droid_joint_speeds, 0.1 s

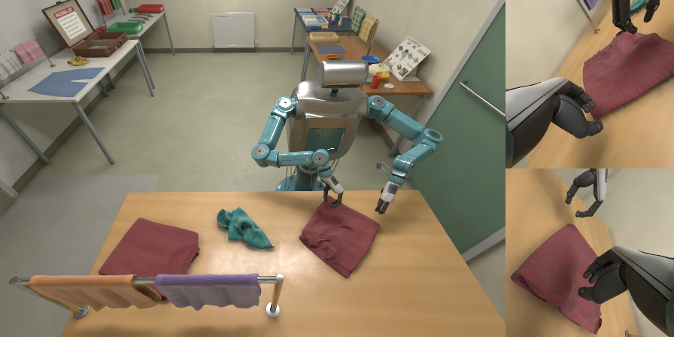R joints 74 29 -65 111 42 -78 22, 545 -55 910, 22 -14 -96, 69 72 5, 19, tips 15 30 125, 21 64 125, 4 64 125. L joints 81 50 -73 107 62 -63 30, 561 177 892, -1 -1 -100, -88 48 1, 30, tips 15 -24 124, 21 -69 125, 4 -69 125. Torso joints 234. Base. Camera 1179 -414 1793, -70 0 -72, 1 100 -1

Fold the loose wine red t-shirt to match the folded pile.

[-0.18, -0.15, 0.21, -0.04, -0.19, -0.39, 0.73, 0.80, 0.000, 0.000, 0.000, 0.000, 0.000, 0.000, 0.000, 0.000, 0.000, 0.00, -0.01, 0.00, -0.01, 0.00, 0.00, -0.01, 0.69, 0.000, 0.000, 0.000, 0.000, 0.000, 0.000, 0.000, 0.000, 0.000, -0.001, 0.000, 0.000, 0.00]
